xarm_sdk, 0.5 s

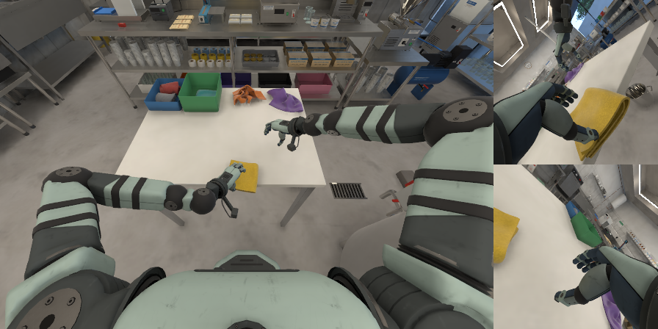R 598 -109 904, 15 15 -98, 69 69 21, 59, tips 12 4 104, 18 75 105, 4 76 105, -10 76 102. L 425 32 862, 35 -20 -92, -81 43 -40, 67, tips 13 0 104, 18 -79 105, 3 -79 105, -11 -79 102. Base. Head 0 56. Camera 126 1 1412, 56 0 -83, 0 -100 0
right.set_servo_cartesian([598.4, -108.8, 903.5, 167.7, 0.1, 135.2])
right.set_gripper_position(624)
right.move_thumb(12.4, 3.6, 104.4)
right.move_index(17.8, 75.2, 105.4)
right.move_middle(3.6, 75.6, 105.2)
right.move_ring(-10.4, 76.3, 102.4)
left.set_servo_cartesian([425.3, 31.9, 862.0, -156.5, -0.7, -118.3])
left.set_gripper_position(703)
left.move_thumb(12.9, 0.5, 104.2)
left.move_index(17.5, -78.8, 105.3)
left.move_middle(3.3, -78.8, 104.9)
left.move_ring(-10.8, -78.9, 102.1)
base.move(0.0, 0.0, 0.0)
head.move(0.0, 56.0)

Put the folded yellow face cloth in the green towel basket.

right.set_servo_cartesian([598.5, -109.2, 903.3, 167.7, 0.1, 135.2])
right.set_gripper_position(626)
right.move_thumb(12.4, 3.8, 104.4)
right.move_index(17.7, 74.8, 105.4)
right.move_middle(3.6, 75.3, 105.2)
right.move_ring(-10.4, 76.5, 102.4)
left.set_servo_cartesian([410.3, 37.3, 846.8, -143.3, -0.7, -121.7])
left.set_gripper_position(707)
left.move_thumb(12.6, 0.6, 104.0)
left.move_middle(3.3, -79.0, 104.7)
left.move_ring(-10.7, -79.0, 102.1)
base.move(-0.1, 0.0, 0.0)
